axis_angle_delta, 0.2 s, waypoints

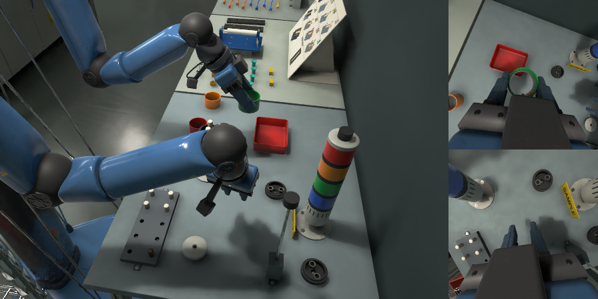R 543 -83 923, 12 36 -93, 95 -30 0, 28. L 556 160 1004, 59 5 -81, 8 -100 0, 55. Base. Camera 544 -560 1503, -5 72 -69, 100 9 2

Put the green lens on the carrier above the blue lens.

right position: 0.0 0.0 0.0; rotation: -0.46 -0.09 -0.88 0.4
left position: -6.6 -6.7 3.3; rotation: -0.26 0.54 0.80 0.5; gripper: 4.9
base: 0.0 0.0 0.0
